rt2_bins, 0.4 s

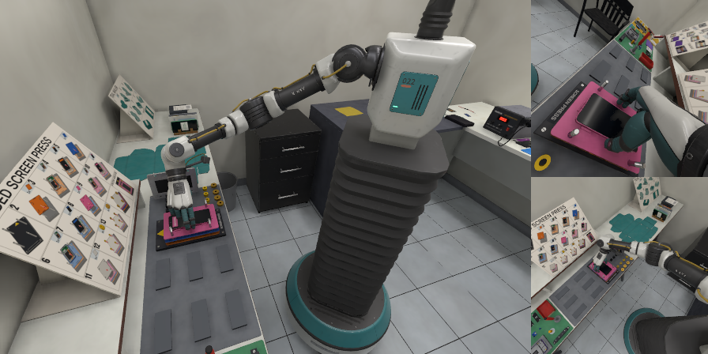R 373 -580 65, 1 1 -100, 76 65 2, 73, tips 15 3 124, 24 90 125, 7 91 126, -10 41 63, -21 39 56. Base. Camera 840 -114 702, -74 -30 -60, -39 92 3

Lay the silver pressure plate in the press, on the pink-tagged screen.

0 128 128 159 128 128 128 62 128 128 128 128 128 128 128 128 128 128 127 128 128 128 129 128 128 128
